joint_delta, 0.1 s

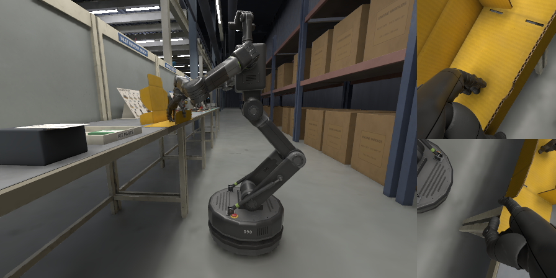R joints 58 68 -61 114 87 -81 -36, 364 -308 900, -8 -38 -92, 19 90 -39, 0, tips 31 83 88, 27 143 97, 5 40 64, -10 37 59, -23 37 54. L joints 54 26 -61 103 48 -92 35, 431 68 854, -30 16 -94, -84 42 34, 78, tips 19 -10 123, 21 -105 125, 4 -101 124, -13 -108 121, -28 -105 101. Torso joints 300. Base. Camera 102 1261 938, 12 -98 -18, -99 -11 -2

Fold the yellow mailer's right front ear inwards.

R491455449496444541540500t500500500i500500500m500500500r500500500l500500500 L502495495486508490496501t500500500i500498500m500499500r500500500l500500500 T498 B500500500
